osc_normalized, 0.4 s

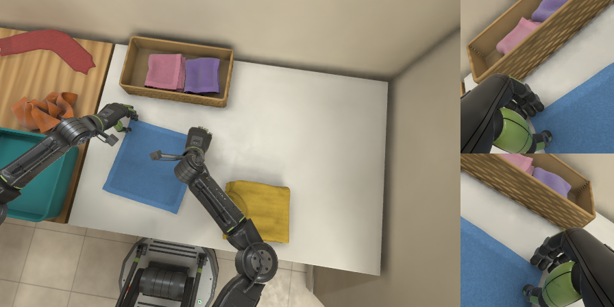R 632 -107 28, 4 13 -99, 100 -5 4, 29, tips 15 25 125, 21 68 125, 4 68 125, -13 70 121, -28 72 109. L 666 130 26, -2 -14 -99, -97 23 -2, 29, tips 15 -25 124, 21 -69 125, 4 -69 126, -12 -69 121, -27 -72 109. Base. Camera 449 -267 897, 19 3 -98, 16 -99 0

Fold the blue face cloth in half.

[-0.004, 0.003, -0.075, 0.000, 0.000, 0.000, 0.39, 0.000, 0.000, 0.000, 0.000, 0.000, 0.000, 0.000, 0.000, 0.000, 0.000, 0.000, 0.000, 0.000, 0.000, 0.000, -0.005, -0.006, -0.063, 0.000, 0.000, 0.000, 0.40, 0.000, 0.000, 0.000, 0.000, 0.000, 0.000, 0.000, 0.000, 0.000, 0.000, 0.000, 0.000, 0.000, 0.000, 0.000, 0.000, 0.000, 0.000]
